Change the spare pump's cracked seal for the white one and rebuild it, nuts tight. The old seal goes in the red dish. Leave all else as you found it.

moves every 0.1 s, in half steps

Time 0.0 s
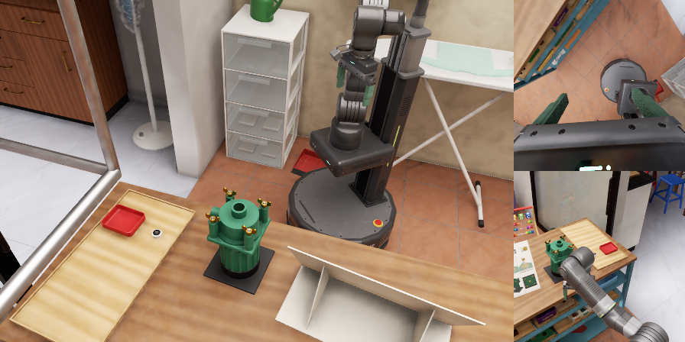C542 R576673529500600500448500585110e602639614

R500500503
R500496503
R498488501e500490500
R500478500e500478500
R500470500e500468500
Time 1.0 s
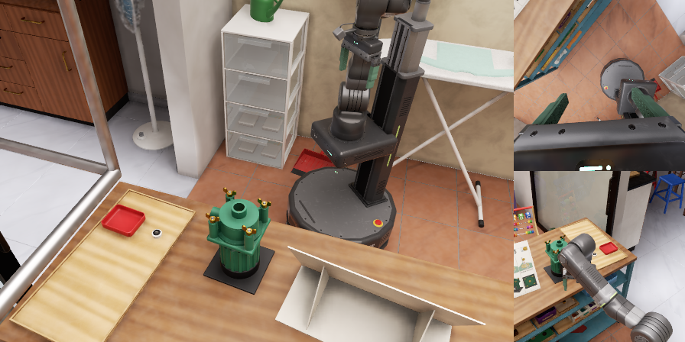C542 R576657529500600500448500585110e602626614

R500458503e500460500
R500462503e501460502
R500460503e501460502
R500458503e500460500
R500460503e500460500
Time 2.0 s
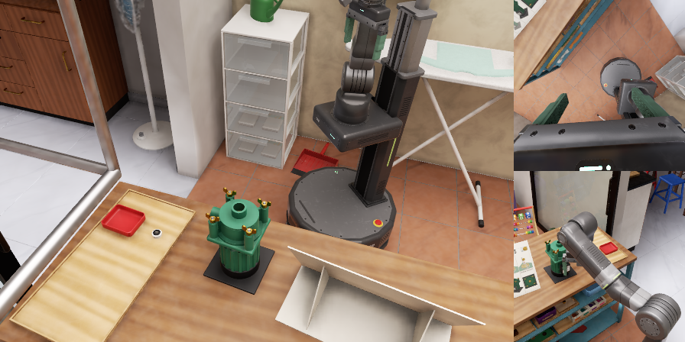C542 R576635529500600500448500585110e602603614

R498462501e500460500
R498460501e500460500
R500460503e500460500
R500460503e501460502
R500460503e500460500
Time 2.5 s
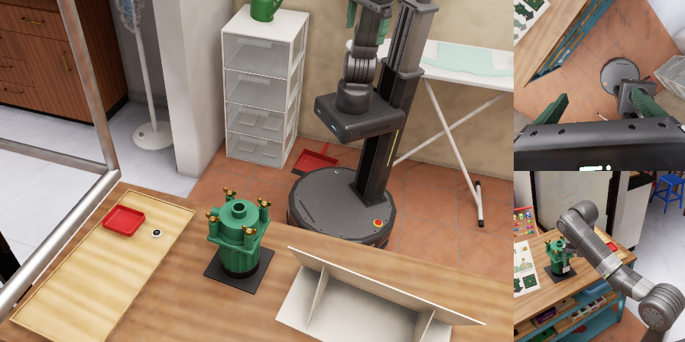C542 R576624529500600500448500585110e602592614

R500462503e501460502
R500470503e501460504
R498482501e500472503
R498492501e500488500
hold
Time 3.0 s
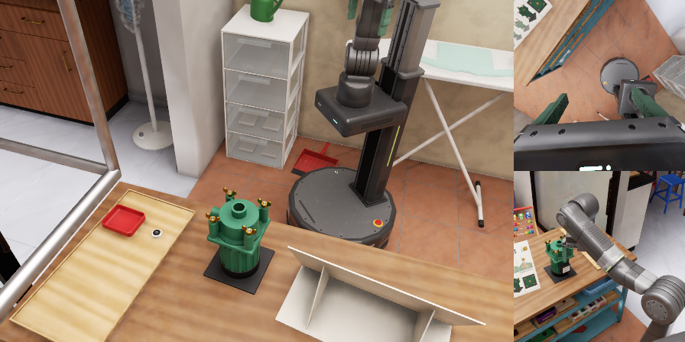C542 R576618529500600500448500585110e602584614

hold
B502500500
B507500500
B516501500
B525501500
B533501500
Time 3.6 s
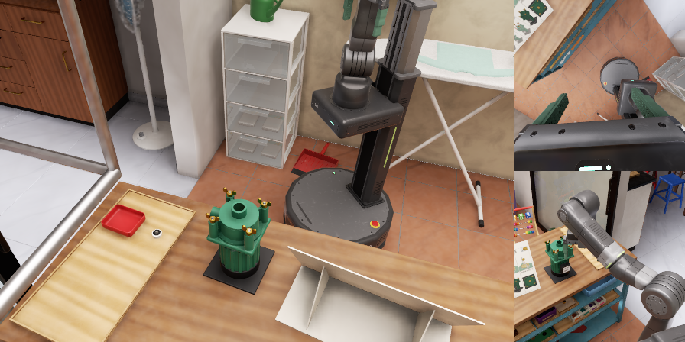C542 R571618526499600500448500585110e596584611

B541502500
B548502500
B553502500
B558502500
B562503500
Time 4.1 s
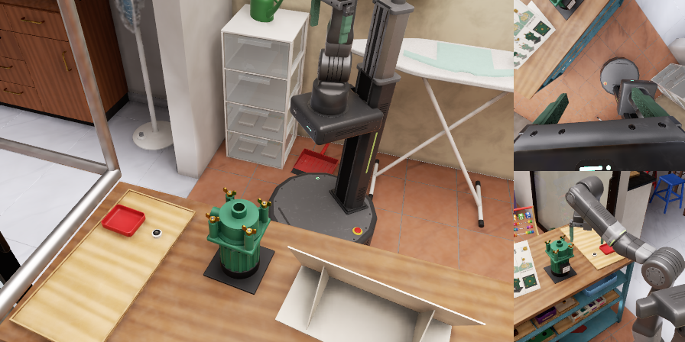C542 R546618515500600500448500585110e571584600

B566503500
B568503500
B568503500
B567502500
B565502500
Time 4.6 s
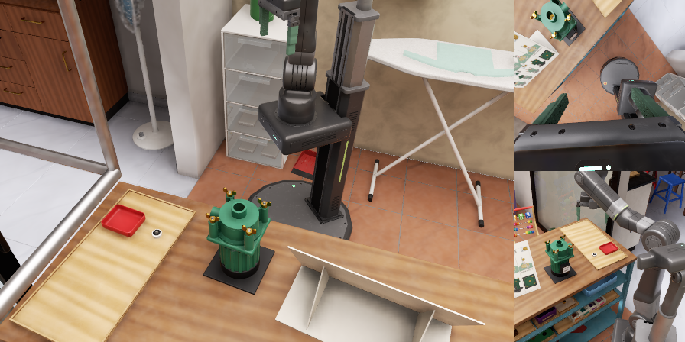C542 R512618498500600500448499585110e537584584

B563503500
B559503500
B554502500
B548502500
B542502500
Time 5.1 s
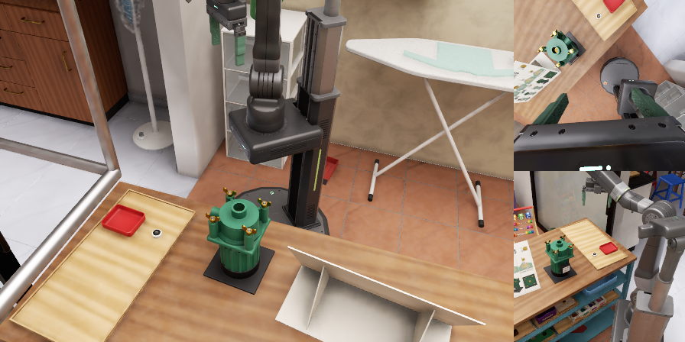C542 R482618485500600500448500585110e509584570

B534501500
B526501500
B517501500
B509500500
hold
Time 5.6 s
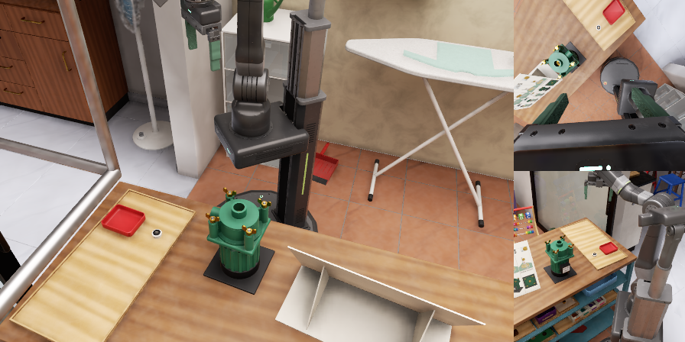C542 R471618479500600500448500585110e497584565

hold
hold
hold
R500502500500498500500
R510516493500492500500
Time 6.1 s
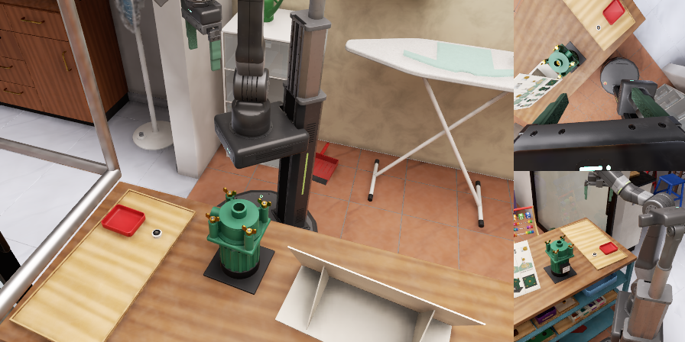C542 R471618479500600500447500585110e497584565

R521534482499484498500
R533552470499480498500
R539566463500480500500
R544574459500480500500
R546576458500480500500
